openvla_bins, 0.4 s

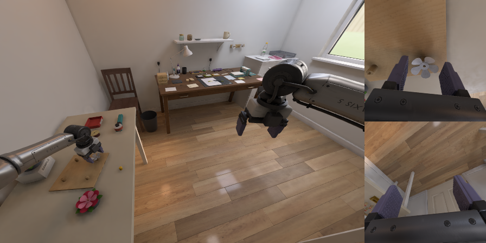R 242 29 398, 0 77 64, 100 6 -7, 94. L -481 187 670, 0 77 64, 28 -61 74, 58. Base. Camera 614, 0 -77 -63

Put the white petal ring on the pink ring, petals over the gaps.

128 128 128 128 128 128 255 128 128 128 128 128 128 126 128 128 128
